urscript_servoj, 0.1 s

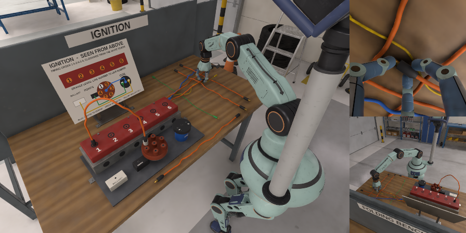R joints 34 59 52 2 60 -119, 541 -388 858, 0 -5 -100, 9 99 -5, 25, tips 0 -30 146, 14 7 147, -14 7 147. Torso joints 275. Base. Camera 4 670 1621, 43 -58 -69, -80 -60 1
servoj([0.5867, 1.0357, 0.9109, 0.0347, 1.0533, -2.0810])
rq_move(210)
set_thumb([0.000, -0.030, 0.146])
set_index([0.014, 0.007, 0.147])
set_middle([-0.014, 0.007, 0.147])
set_torso([0.275])
set_base([0.000, 0.000, 0.0000])

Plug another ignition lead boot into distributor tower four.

servoj([0.5758, 1.0232, 0.9378, 0.0010, 1.0256, -2.0537])
rq_move(236)
set_thumb([0.000, -0.030, 0.147])
set_index([0.011, 0.006, 0.145])
set_middle([-0.010, 0.007, 0.145])
